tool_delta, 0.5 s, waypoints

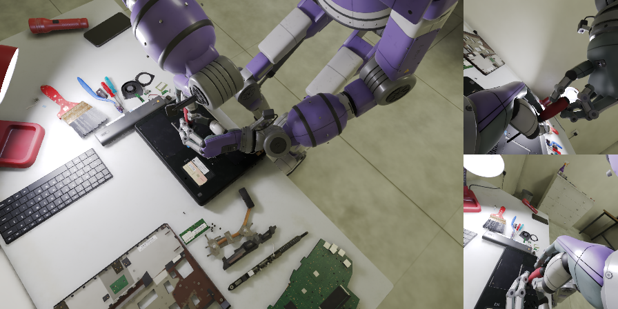R -52 629 433, -1 100 -4, -43 3 90, 18, tips 15 30 125, 24 62 126, 6 63 126, -10 40 66. L -57 681 434, -80 2 60, 60 5 80, 9, tips 16 -30 125, 21 -54 125, 4 -54 125, -10 -34 100. Base. Camera 788, 7 89 45, 100 -8 0

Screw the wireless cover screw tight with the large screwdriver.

R500500505500500501482t503532486i498484493m499484492r500500497 L500500500500500500501t500500499i500500500m500501499r501499499 B500500500
